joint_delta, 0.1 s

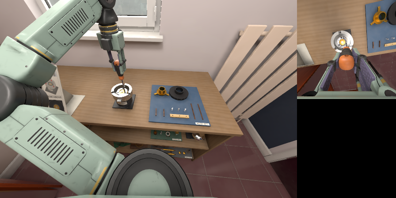R joints -70 113 65 92 64 112 -17, 661 150 266, 0 0 -100, -26 -97 0, 31. Torso joints 593. Base. Camera 235 1 520, 67 1 -74, 1 -100 0

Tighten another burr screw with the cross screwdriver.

R504500502499503505804491 T501 B500500500
